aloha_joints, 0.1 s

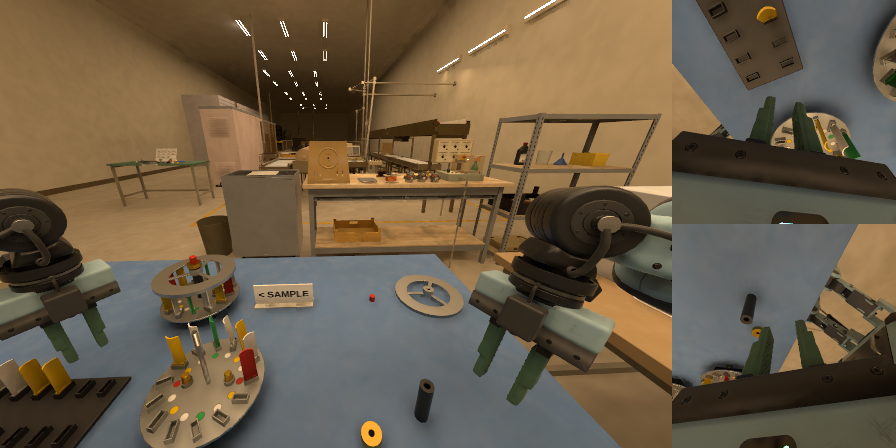R joints 135 57 -83 117 -62 94 -56, 414 -217 155, -12 24 -96, -87 -49 -1, 28. L joints 143 62 -99 99 -78 99 92, 506 374 134, 0 0 -100, 82 -57 0, 22. Torso joints 343. Base. Camera 228 -4 434, 94 -4 -35, -5 -100 0
[2.501, 1.080, -1.722, 1.720, -1.365, 1.729, 1.610, 0.20, 2.364, 1.000, -1.448, 2.040, -1.076, 1.637, -0.971, 0.26, 0.343, 0.000, 0.000, 0.000]

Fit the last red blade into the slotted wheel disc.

[2.489, 1.202, -1.698, 1.718, -1.405, 1.771, 1.177, 0.20, 2.364, 1.000, -1.448, 2.040, -1.076, 1.637, -0.971, 0.26, 0.343, 0.000, 0.000, 0.000]
